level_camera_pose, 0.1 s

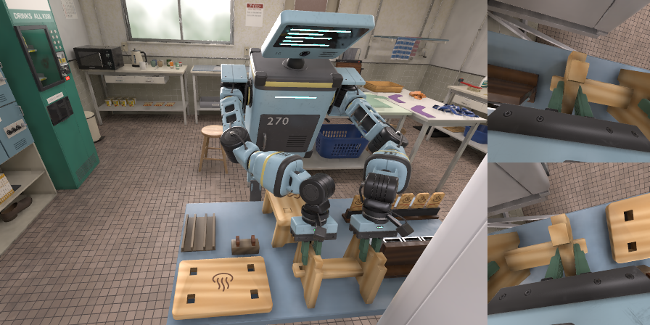R 206 558 425, 3 96 -27, -100 0 -9, 20. L 375 558 441, 2 97 -26, -100 0 -9, 20. Base. Camera 676, 2 51 86, 100 -4 0
R552640356503596473400500491020 L594640360502597474400500491020 B500500500

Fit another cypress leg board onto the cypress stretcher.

R552641356503597474400501491000 L593641360501597474400499491000
